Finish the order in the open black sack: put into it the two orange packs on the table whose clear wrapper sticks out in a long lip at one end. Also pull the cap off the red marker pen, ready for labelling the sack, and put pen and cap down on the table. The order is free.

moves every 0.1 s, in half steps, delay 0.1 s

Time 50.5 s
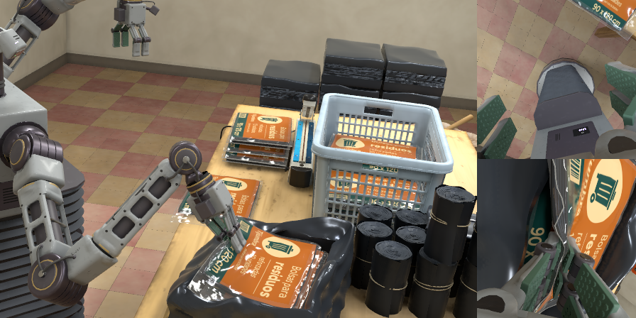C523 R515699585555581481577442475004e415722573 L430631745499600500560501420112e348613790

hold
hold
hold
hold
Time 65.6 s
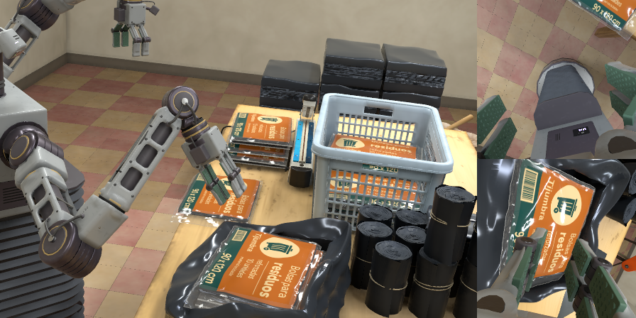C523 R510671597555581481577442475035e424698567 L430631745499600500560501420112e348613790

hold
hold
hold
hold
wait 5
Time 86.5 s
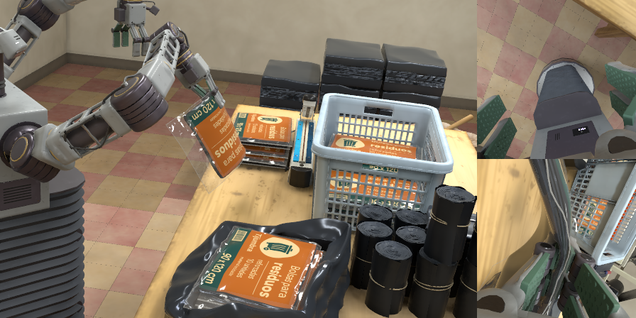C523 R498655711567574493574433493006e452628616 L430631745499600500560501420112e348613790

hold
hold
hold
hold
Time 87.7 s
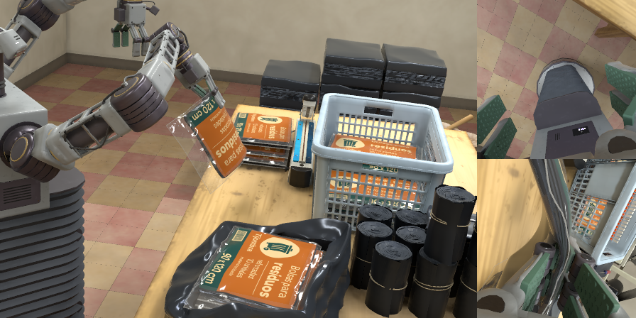C523 R498655711567574493573432493006e452628616 L430631745499600500560501420112e348613790

R502486484
R507476462500502498500
R514464438502504500500
R520456419e495528448
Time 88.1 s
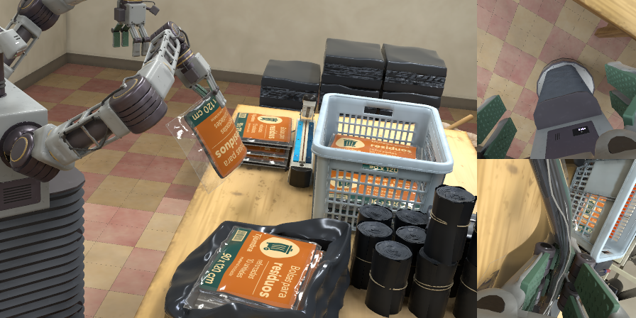C523 R500653706567574492573432492006e451630611 L430631746499600500560501420112e349613790

R526450405500504500500e495534444
R528448401500506500500
R528448399500506500500
R525452397498506500500
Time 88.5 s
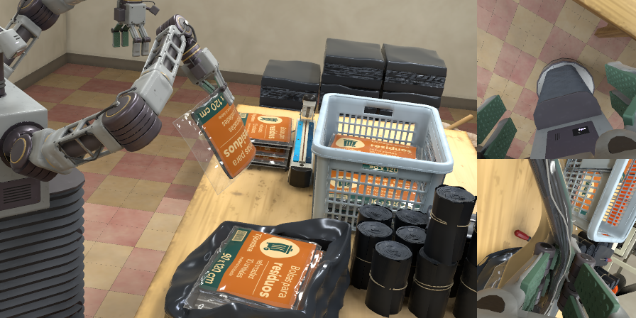C523 R506644687566574491574433489006e449637598 L430631745499600501560501420112e348613790

R527456395498506500500
R527462395498506500500
R529466393500506500500e493546462
R529472391500506500500
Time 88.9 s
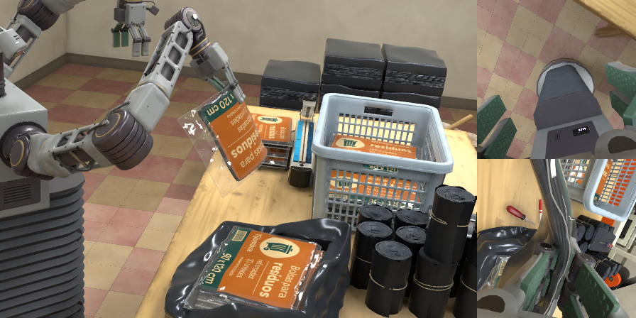C523 R512636665565575489574434487006e446645589 L430631745499600500560501420112e348613790

R529478389498506500500
R527480393498506498500
R529484389500506498500
R529490391500506500500
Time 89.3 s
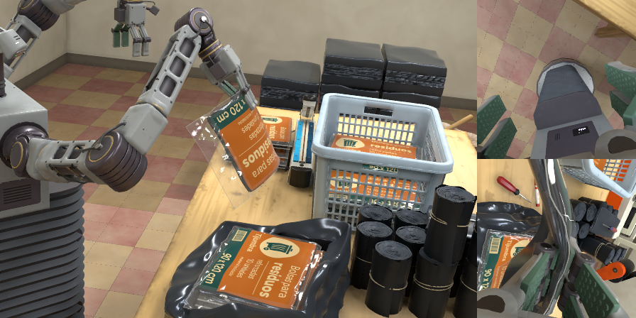C523 R519633641564576486574434484006e444655582 L430631745499600500560501420112e348613790

R529494391498506500500
R529494391498506500500
R527492391500506500500
R527492391500506500500
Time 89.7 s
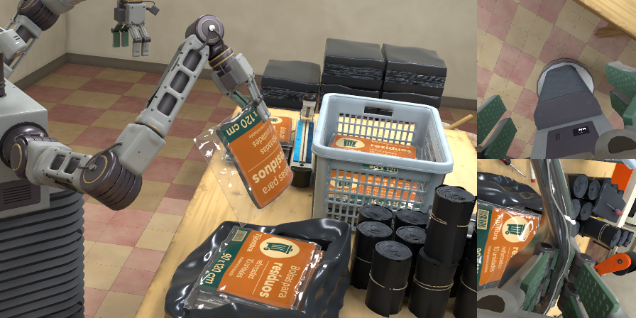C523 R526633618562577484574436481006e443663578 L430631745499600500560501420112e348613790

R527492391498506498500
R529496393498506498500
R527508397498506498500
R524526405498506498500
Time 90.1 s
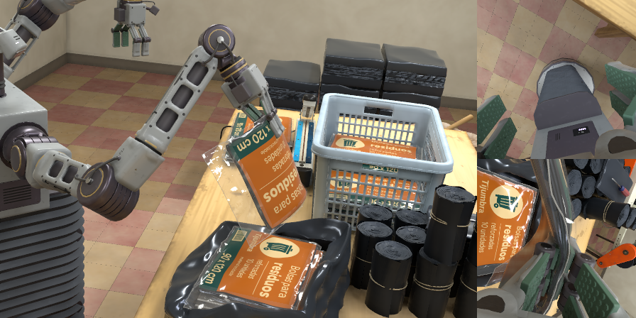C523 R533634595561577482574436478006e442668576 L430631745499600500560501420112e348613790

R514552426
R507572450498504498500
R499582476e490578492
R492584494500502500500e480578490
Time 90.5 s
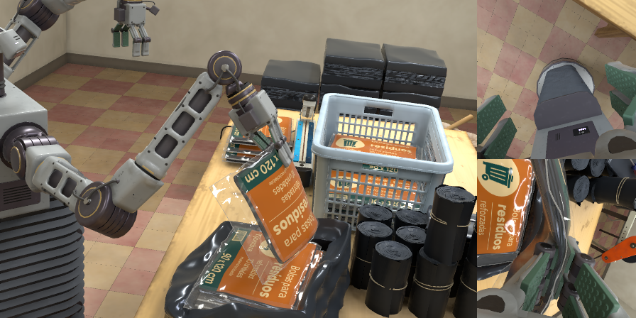C523 R537647580561577480573436477005e441683575 L430631745499600500560501420112e348613790

R486584502
R484578504
R480578504500500502500
R478574507500500504500
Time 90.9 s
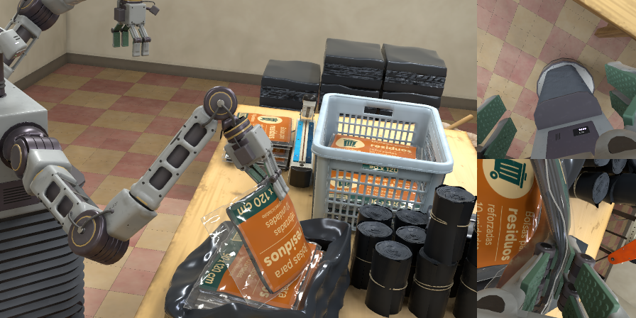C523 R534666581561577480573436476005e436699574 L430631745499600500560501420112e348613790

R478572507502500506500
R478574507502500506500
R478572507502500506500
R474566507502500506500e470544501
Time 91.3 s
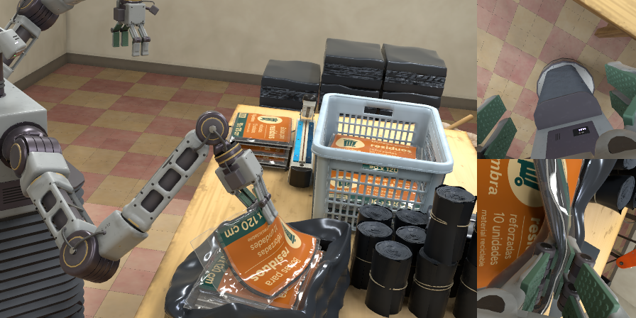C523 R530681582558579480575439476005e431711575 L430631745499600500560501420112e348613790

R470556509
R466548511500500504500
R464538513
R464532513
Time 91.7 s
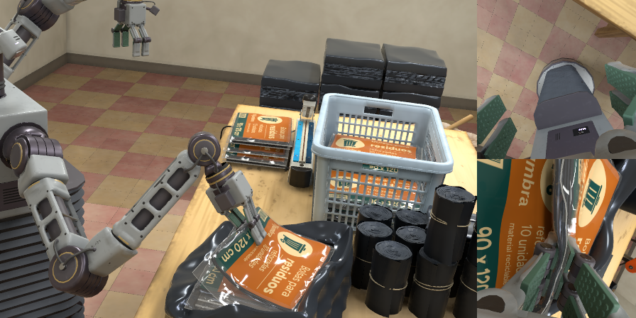C523 R524694584556581480577441475005e424720576 L430631745499600500560501420112e348613790

R464524511
R468518509502498502500
R480508504
hold
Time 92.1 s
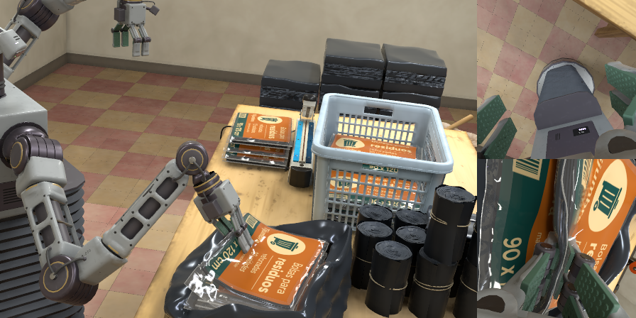C523 R518699586556581481577441475005e420726577 L430631745499600500560501420112e348613790

hold
hold
hold
hold
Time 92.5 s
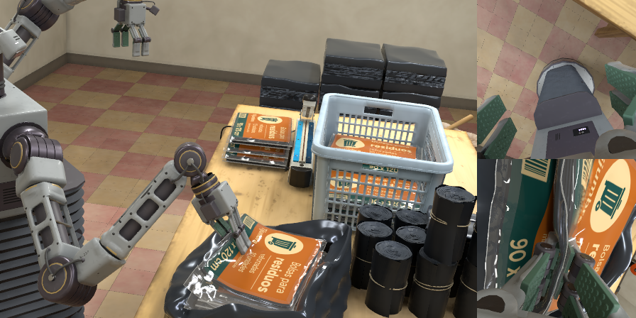C523 R518699586556581482577441475005e420726577 L430631745499600500560501420112e348613790

hold
R496496502
hold
hold
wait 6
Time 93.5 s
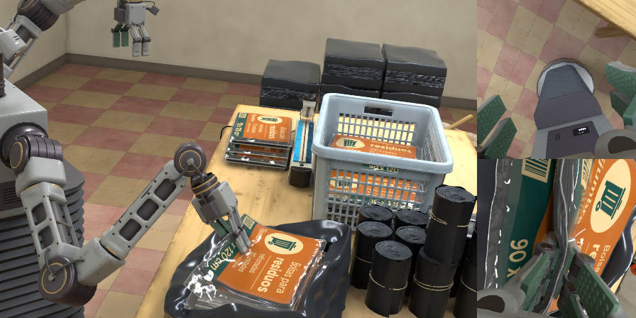C523 R518699586555581482577442475005e420726577 L430631745499600500560501420112e348613790

hold
hold
hold
hold
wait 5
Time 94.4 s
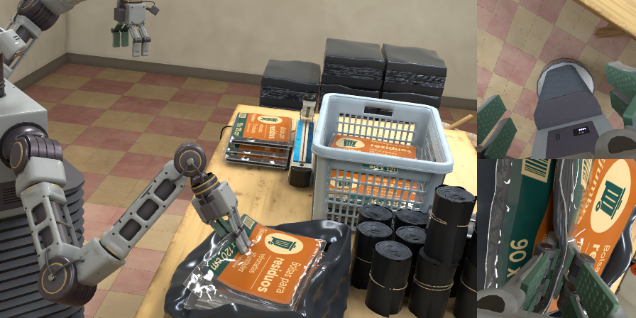C523 R518699586555581482577442475005e420726577 L430631745499600500560501420112e348613790

hold
hold
hold
hold
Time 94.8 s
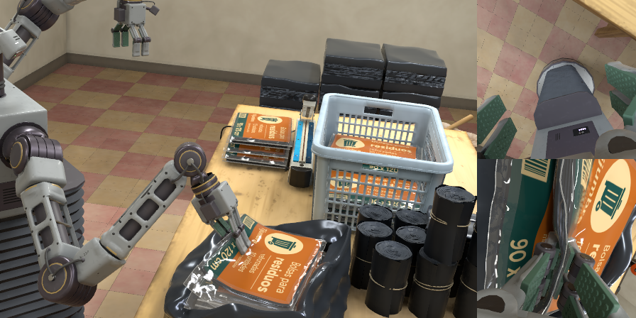C523 R518699586555581482577442475005e420726577 L430631745499600500560501420112e348613790

hold
hold
hold
hold
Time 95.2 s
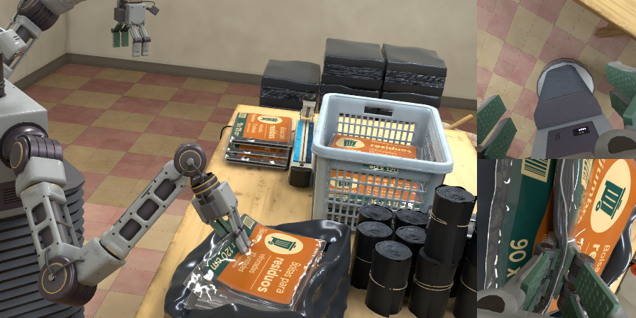C523 R518699586555581482577442475005e420726577 L430631745499600500560501420112e348613790

hold
hold
hold
hold
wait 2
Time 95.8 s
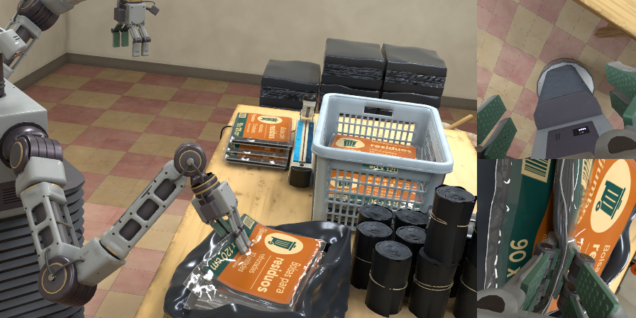C523 R518699586555581482577442475005e420726577 L430631745499600500560501420112e348613790

hold
hold
hold
hold
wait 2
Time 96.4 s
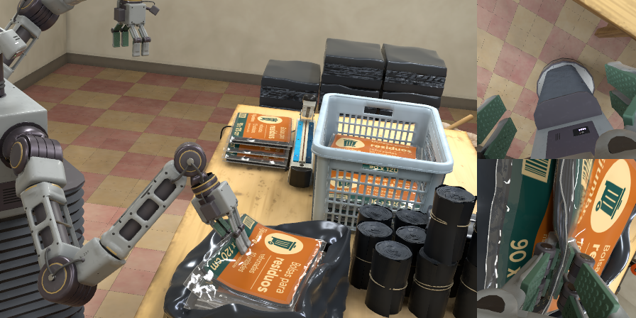C523 R518699586555581482577442475005e420726577 L430631745499600500560501420112e348613790

hold
hold
hold
hold
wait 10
